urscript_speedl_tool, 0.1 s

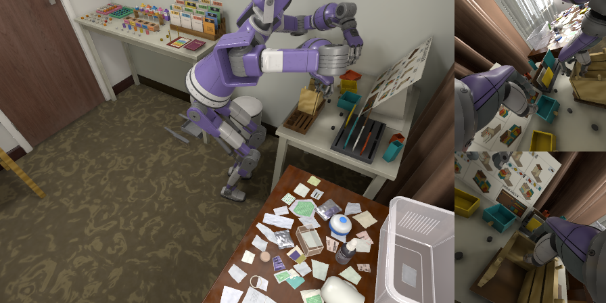R 418 735 1030, 5 100 0, 86 -5 -51, 13, tips 15 33 124, 24 60 125, 6 61 125, -10 42 58. L 544 637 1143, 5 98 -17, -24 17 96, 20, tips 16 -29 124, 23 -64 126, 7 -64 125, -10 -40 66. Base. Camera 1590, -2 74 68, 100 3 0

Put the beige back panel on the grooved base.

speedl(in_tool([0.000, 0.001, -0.014, 0.00, 0.00, 0.00]), a=5) # right
rq_move(222) # right
set_thumb([0.000, 0.000, 0.000]) # right
set_index([0.000, 0.000, 0.000]) # right
set_middle([0.000, 0.000, 0.000]) # right
set_ring([0.000, 0.000, 0.000]) # right
speedl(in_tool([0.000, 0.000, 0.000, 0.00, 0.00, 0.00]), a=5) # left
rq_move(200) # left
set_thumb([0.000, 0.000, 0.000]) # left
set_index([0.000, 0.000, 0.000]) # left
set_middle([0.000, 0.000, 0.000]) # left
set_ring([0.000, 0.000, 0.000]) # left
set_base([0.000, 0.000, 0.00])
